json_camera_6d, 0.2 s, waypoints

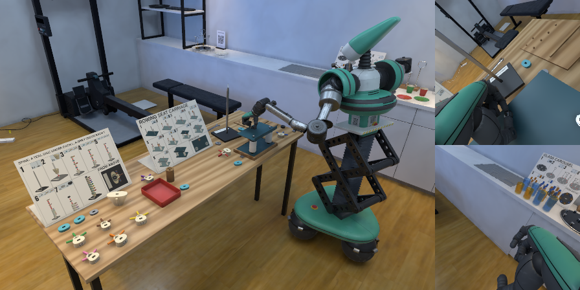R 877 -442 2358, -33 75 57, 36 -46 81, 34, tips 16 13 110, 15 80 110, 6 44 74, -10 40 66, -21 39 60. L 199 -98 1839, 0 88 48, 58 39 -72, 2, tips 18 -34 106, 18 -59 107, 6 -43 73, -10 -41 64, -21 -39 58. Base. Camera 940, 1 -87 -49
{"right": {"position": [0.877, -0.442, 2.358], "rotation": [-0.872, -0.475, 0.120, 0.363, -0.461, 0.810], "gripper": 0.034, "thumb": [0.016, 0.013, 0.110], "index": [0.015, 0.080, 0.110], "middle": [0.006, 0.044, 0.074], "ring": [-0.010, 0.040, 0.066], "little": [-0.021, 0.039, 0.060]}, "left": {"position": [0.199, -0.098, 1.839], "rotation": [0.818, -0.277, 0.504, 0.575, 0.393, -0.718], "gripper": 0.002, "thumb": [0.018, -0.034, 0.106], "index": [0.018, -0.059, 0.107], "middle": [0.006, -0.043, 0.073], "ring": [-0.010, -0.041, 0.064], "little": [-0.021, -0.039, 0.058]}, "base": [0.000, 0.000, 0.000]}

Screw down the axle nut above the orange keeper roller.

{"right": {"position": [0.877, -0.442, 2.359], "rotation": [-0.872, -0.474, 0.121, 0.363, -0.461, 0.810], "gripper": 0.035, "thumb": [0.016, 0.013, 0.110], "index": [0.015, 0.080, 0.110], "middle": [0.006, 0.044, 0.075], "ring": [-0.010, 0.040, 0.065], "little": [-0.021, 0.039, 0.059]}, "left": {"position": [0.198, -0.099, 1.840], "rotation": [0.979, 0.102, -0.176, -0.203, 0.474, -0.857], "gripper": 0.000, "thumb": [0.018, -0.036, 0.105], "index": [0.019, -0.057, 0.106], "middle": [0.006, -0.043, 0.072], "ring": [-0.010, -0.041, 0.064], "little": [-0.021, -0.039, 0.058]}, "base": [0.000, 0.000, 0.000]}
